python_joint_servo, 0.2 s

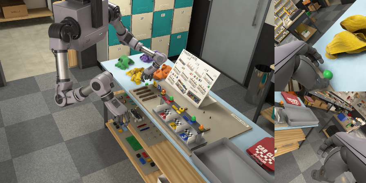R joints 9 18 125 16 -96 10, 481 -330 324, 0 0 -100, 100 0 0, 43, tips 15 18 124, 23 76 125, 5 76 125, -11 40 65, -27 38 59. L joints -10 40 82 64 -103 -141, 212 480 52, 0 0 -100, 71 71 -1, 40, tips 15 -19 124, 23 -74 126, 5 -75 126, -11 -40 66, -27 -38 60. Torso joints 783. Base. Camera 1033 -1177 1203, -40 72 -57, 86 51 4
right.servo_j([0.165, 0.317, 2.174, 0.279, -1.671, 0.178])
right.gripper.move(0.043)
right.move_thumb(0.015, 0.018, 0.124)
right.move_index(0.023, 0.076, 0.125)
right.move_middle(0.005, 0.076, 0.125)
right.move_ring(-0.011, 0.040, 0.065)
right.move_little(-0.027, 0.038, 0.059)
left.servo_j([-0.182, 0.690, 1.438, 1.121, -1.797, -2.459])
left.gripper.move(0.040)
left.move_thumb(0.015, -0.019, 0.124)
left.move_index(0.023, -0.074, 0.126)
left.move_middle(0.005, -0.075, 0.126)
left.move_ring(-0.011, -0.040, 0.066)
left.move_little(-0.027, -0.038, 0.060)
torso.move(0.783)
base.move(0.000, 0.000, 0.000)

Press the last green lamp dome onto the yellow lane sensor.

right.servo_j([0.165, 0.318, 2.174, 0.280, -1.671, 0.179])
right.gripper.move(0.042)
right.move_ring(-0.012, 0.040, 0.065)
left.servo_j([-0.172, 0.675, 1.389, 1.124, -1.750, -2.431])
left.move_index(0.023, -0.073, 0.126)
left.move_middle(0.005, -0.074, 0.126)
left.move_ring(-0.012, -0.040, 0.066)
